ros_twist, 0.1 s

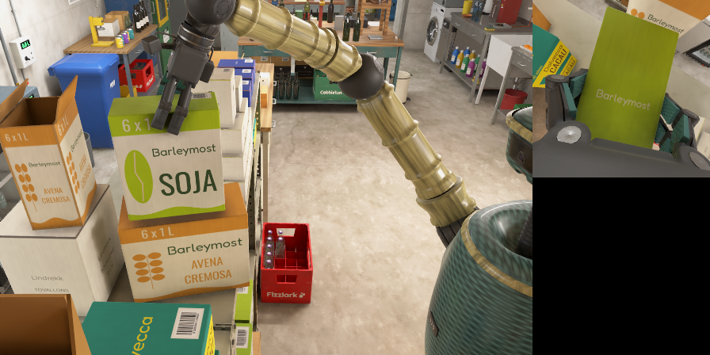R 813 -45 1711, 43 8 -90, 22 -98 1, 94. Camera 595 708 2039, 3 -85 -53, -100 -3 0

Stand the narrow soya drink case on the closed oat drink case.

twist: {linear: {x: 0.008, y: -0.117, z: -0.051}, angular: {x: 0.03, y: 0.00, z: 0.05}}
gripper: {position: 0.079}
